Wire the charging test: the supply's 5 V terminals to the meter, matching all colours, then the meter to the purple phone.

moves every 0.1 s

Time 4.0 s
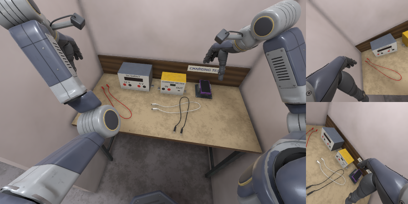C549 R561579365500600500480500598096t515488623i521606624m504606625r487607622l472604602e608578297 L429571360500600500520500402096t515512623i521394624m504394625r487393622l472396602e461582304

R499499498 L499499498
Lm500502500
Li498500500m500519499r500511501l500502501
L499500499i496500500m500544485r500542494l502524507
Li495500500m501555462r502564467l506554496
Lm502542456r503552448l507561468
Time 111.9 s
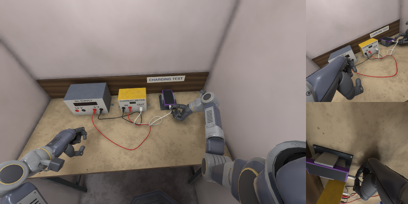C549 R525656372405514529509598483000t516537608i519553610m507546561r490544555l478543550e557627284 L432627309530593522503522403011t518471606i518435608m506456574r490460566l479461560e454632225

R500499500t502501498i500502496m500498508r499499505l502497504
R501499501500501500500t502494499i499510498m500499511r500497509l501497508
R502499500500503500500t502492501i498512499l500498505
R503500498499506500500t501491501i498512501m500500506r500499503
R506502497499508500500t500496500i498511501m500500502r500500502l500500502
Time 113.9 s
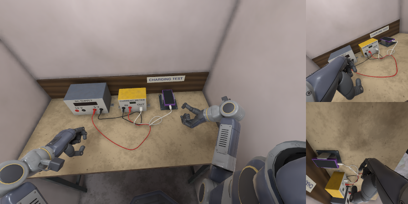C549 R535634353418514556504598481032t516515608i516580609m506544574r490540566l478539559e551633263 L432627309530593522503522403011t518471606i518435608m506456574r490460566l479461560e454632225

hold
hold
hold
hold
hold
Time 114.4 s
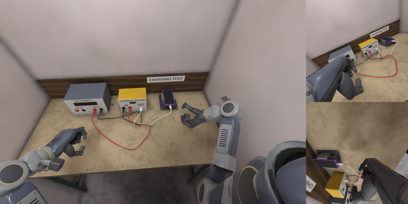C549 R535634353418514555504598481032t516515608i516579609m506544574r490540566l478539559e551633264 L432627309530593522503523403011t518471606i518435608m506456574r490460566l479461560e454632225

done
